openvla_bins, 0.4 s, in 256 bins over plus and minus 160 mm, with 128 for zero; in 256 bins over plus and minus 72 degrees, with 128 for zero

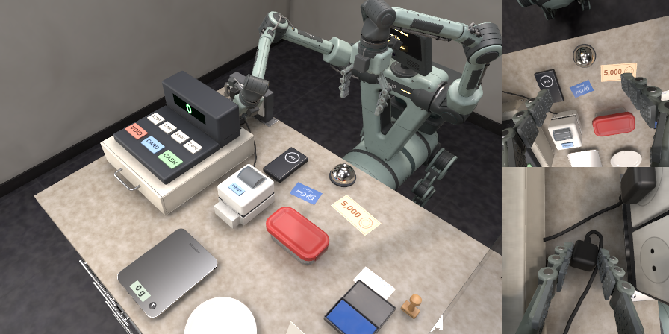R -41 -173 1440, -23 29 93, 86 -39 34, 36. L 292 -173 1081, 3 69 72, 70 50 -51, 96. Camera 968, -3 -69 -72

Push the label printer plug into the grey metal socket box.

129 124 124 125 130 127 57 125 130 128 128 124 124 207
